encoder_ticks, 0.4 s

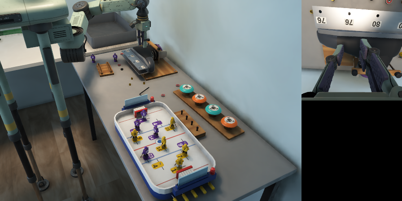R joints -72 103 77 106 -107 -99 -41, 668 132 946, 0 -1 -100, -6 100 -1, 34. Torso joints 621. Base. Camera 52 -1257 1608, 35 73 -59, 90 -43 0
1229,3220,2923,3259,832,927,1584,34,621,0,0,2048

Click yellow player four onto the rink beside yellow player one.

1218,3219,2955,3092,872,912,1617,34,621,0,0,2048
